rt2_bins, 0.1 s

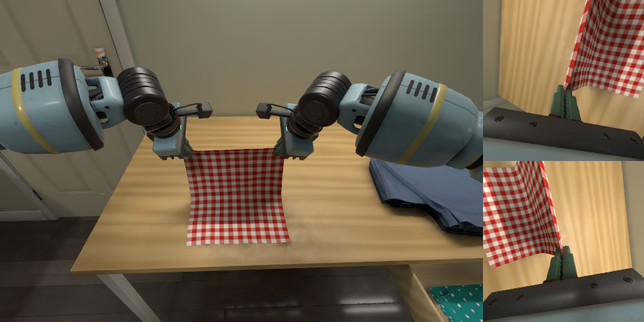R 657 -51 953, 43 26 -86, 88 9 47, 2. L 633 179 957, 47 -8 -88, -88 -10 -46, 2. Base. Head 5 40. Camera 208 7 1292, 76 6 -65, 8 -100 0

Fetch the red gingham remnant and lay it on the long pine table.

0 134 129 122 128 125 128 255 133 129 123 128 125 128 255 128 128 128 128 128
